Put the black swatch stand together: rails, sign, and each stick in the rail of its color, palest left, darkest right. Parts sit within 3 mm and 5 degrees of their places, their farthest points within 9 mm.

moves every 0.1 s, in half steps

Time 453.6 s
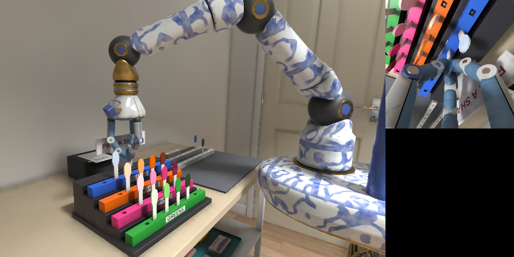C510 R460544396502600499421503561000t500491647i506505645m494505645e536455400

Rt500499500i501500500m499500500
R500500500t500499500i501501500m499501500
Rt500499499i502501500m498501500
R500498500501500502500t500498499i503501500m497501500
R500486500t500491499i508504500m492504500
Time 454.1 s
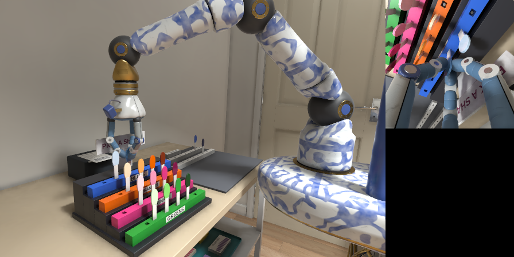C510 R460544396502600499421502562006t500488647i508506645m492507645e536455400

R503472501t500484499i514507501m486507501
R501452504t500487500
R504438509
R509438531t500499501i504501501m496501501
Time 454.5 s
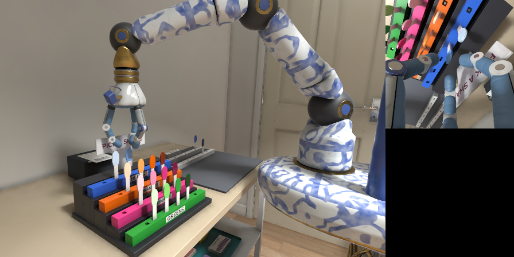C510 R461535397501600499421502562034t500474646i521513646m479513646e539452401

R519450557
R529466587500498500500i501500501
R535480609
R539492620502498499500
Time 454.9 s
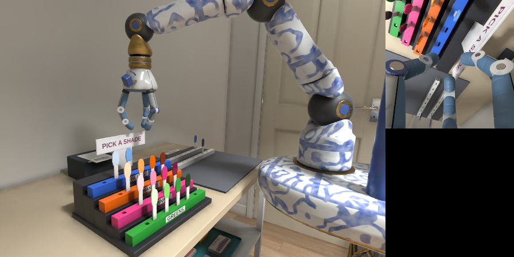C510 R467527413501600499421502561036t500474647i523513647m477513646e545446408

R538500623502498499500
R540504622
R540508624500498500500
R540512622
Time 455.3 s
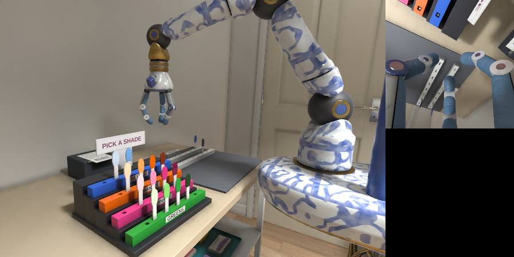C510 R476528439501600499420501560036t500474647i523513647m477513646e551442417

R540514622502498499500
R538514623
R540516622503498501500
R540518622503496501500
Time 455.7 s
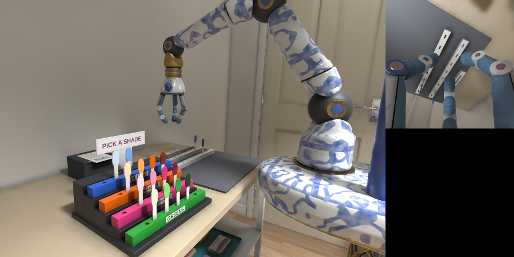C510 R486531464501600499419501559036t500474647i523513647m477513646e552442427

R539518620e493516543
R537520621e488520547
R537522621502498499500e488524554
R540524622e490528559
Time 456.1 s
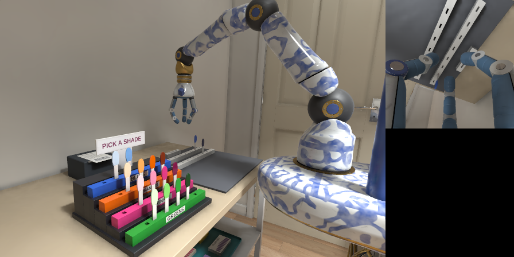C510 R495535489501600499418501557036t500474647i523513647m477513646e551446437

R539528620501498502500
R538534616501498502500
R535538611503498501500
R530546589
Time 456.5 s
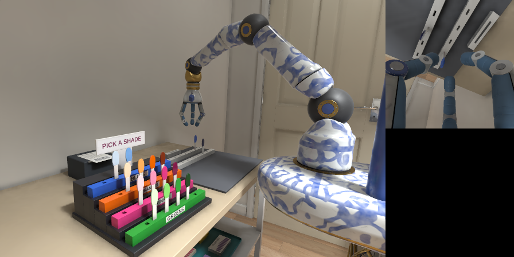C510 R504542514500600499417501555036t500474647i523513647m477513646e550454452

R522550562
R510544533
R502534512
R500518500
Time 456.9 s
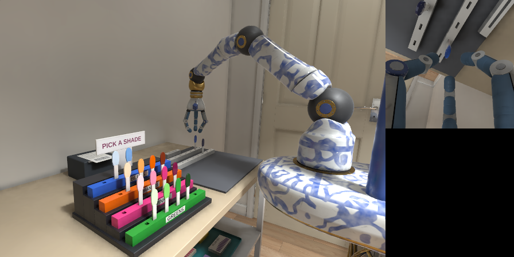C510 R507551522500600500417500555036t500474647i523513647m477513646e549461458

R499506498
hold
hold
hold
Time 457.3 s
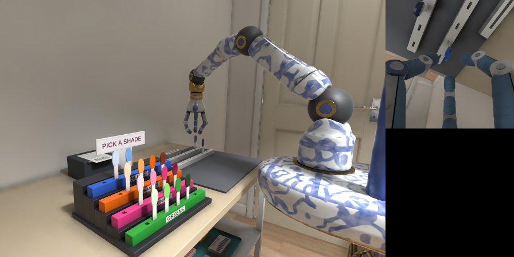C510 R507552522500600500417500555036t500474647i523513647m477513646e549461458

R499512498t500504500i497498500m502499500
R500526496t500506500i495497500m504498500
R500534496t500506500i495497500m504498500
R499534498t500506500i495497500m504498500
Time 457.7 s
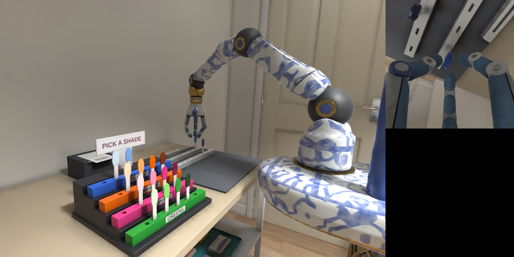C510 R507558522500600500417500555026t500480647i518510647m480511646e548462459

R500526500t500506500i495497500m504498500
R501516502t500506500i495497500m504498500
R500506500t500506499i495497499m504498500
R500502500t500506499i494497499m504498500
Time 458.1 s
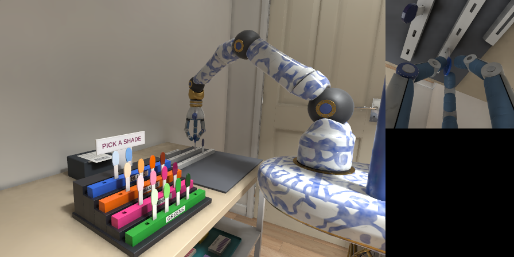C510 R507561522500600500417500555014t500488647i513507647m485509647e547463460

Rt500505500m504498500
Rt500504500i496498500m504497500
Rt500499500i501500500m504497500
Rt500501499i499499499m501499499
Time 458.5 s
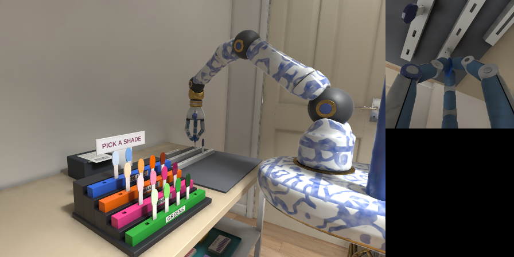C510 R507561522500600500417500555008t500489647i511506647m488507647e547463460

Rt500509496i490494494m509495495
R500498500t500516491i482489488m516491489
R500486500t500520488i477486483m521488485
R499472498i482486486m516488488
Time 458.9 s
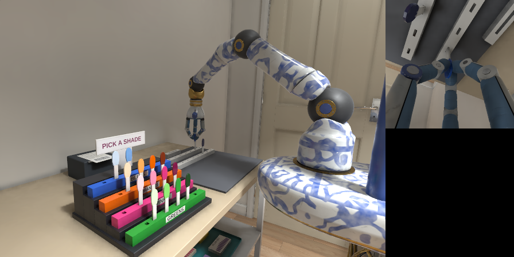C510 R507559522500600500417500555000t500492646i505506644m494506644e547463459

R499452492i482487486m517488487
R495438481
R486432452
R477436423
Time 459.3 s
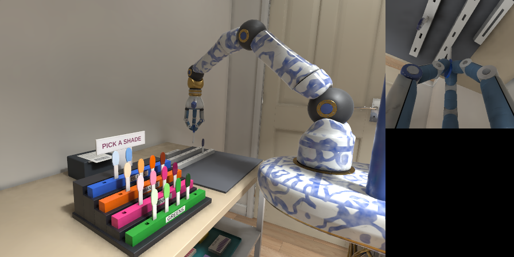C510 R504546515500600501417500555000t500492646i505506644m494506644e549457454

R469446401497502499500
R466458389
R464468383
R464472381499502496500
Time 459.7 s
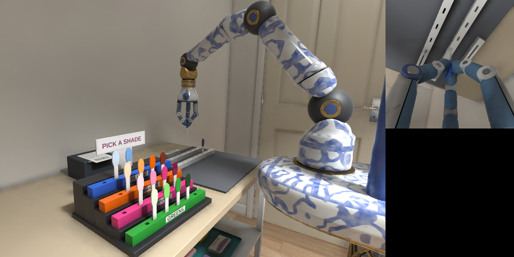C510 R496538492500600500417500556000t500492646i505506644m494506644e551447440

R464474381
R464478381497502499500e503482441
R465480380497502499500
R463482379
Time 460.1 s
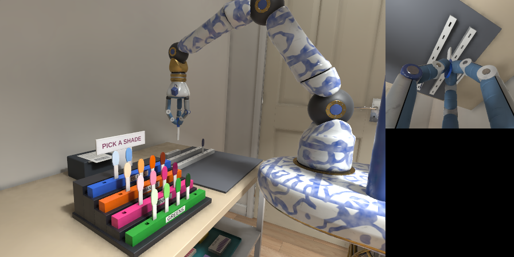C510 R488533467502600500418502558000t500492646i505506644m494506644e552443428

R464484381497502499500
R465484380497502499500
R464486381497502499500
R463488379
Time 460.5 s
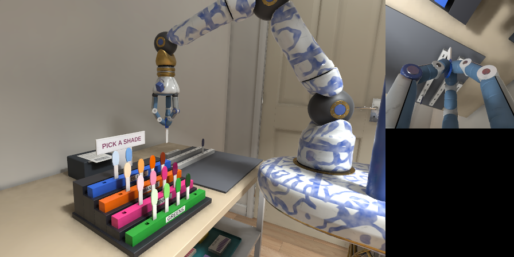C510 R479530442502600499419503559000t500492646i505506644m494506644e551442419

R463492379497502499500
R465494379
R464500381497502499500
R466506387
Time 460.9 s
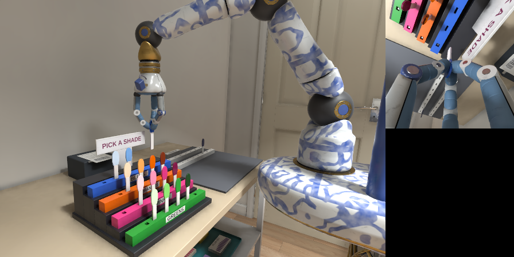C510 R470530417503600498420504560000t500492646i505506644m494506644e547444410

R472518408497500499500
R481528432497500499500
R488532464
R495530487
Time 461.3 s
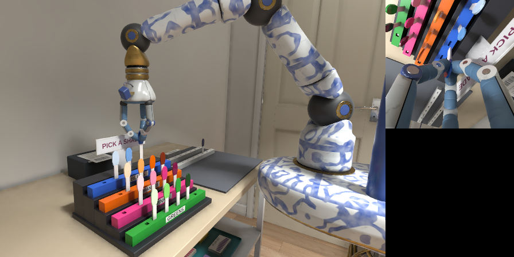C510 R466535404504600497420505560000t500492646i505506644m494506644e542449405

R499518498
R501506502
hold
hold
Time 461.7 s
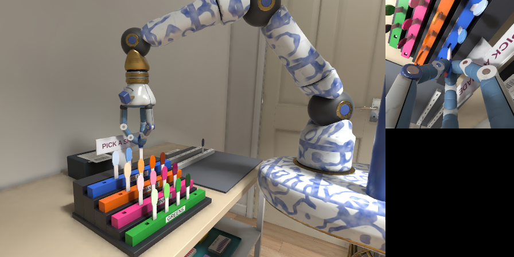C510 R466537405504600497420505560000t500492646i505506644m494506644e541449405

hold
hold
R502502499
R502506495
R502508495
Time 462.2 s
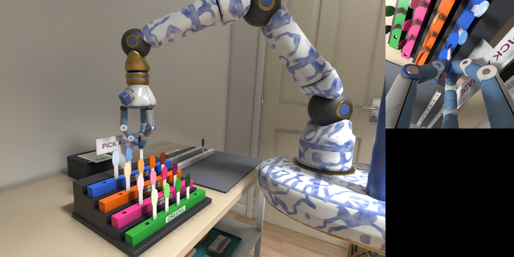C510 R466538404504600497420505560000t500492646i505506644m494506644e541449405

R501510497
R500510500
R500512500
R500512500
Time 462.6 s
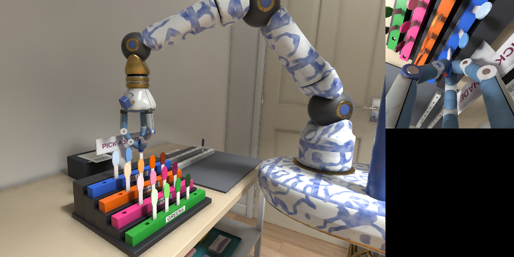C510 R466540404504600497420505560000t500492646i505506644m494506644e541450405

R500512500
R500510500503500501500
R501510497
R501510497503500501500
